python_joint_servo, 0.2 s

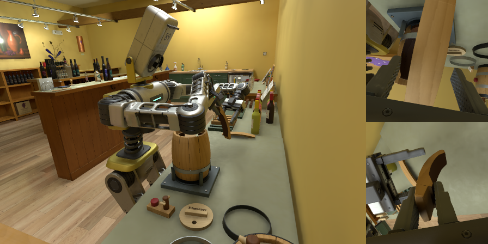R joints 87 2 -73 107 67 -77 -50, 352 177 288, 27 56 -78, -34 -70 -62, 21. L joints 71 67 -69 96 133 -91 -85, 376 228 226, -33 -69 -64, 90 -43 0, 70. Torso joints 423. Base. Camera 557 -791 554, -36 88 -31, 93 37 -5
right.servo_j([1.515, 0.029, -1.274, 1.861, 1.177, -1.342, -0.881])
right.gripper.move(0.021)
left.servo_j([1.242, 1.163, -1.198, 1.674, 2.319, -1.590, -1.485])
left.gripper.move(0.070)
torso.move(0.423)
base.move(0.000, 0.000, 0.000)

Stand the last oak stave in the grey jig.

right.servo_j([1.546, 0.032, -1.248, 1.875, 1.280, -1.405, -0.927])
right.gripper.move(0.000)
left.servo_j([1.288, 1.162, -1.177, 1.601, 2.326, -1.684, -1.462])
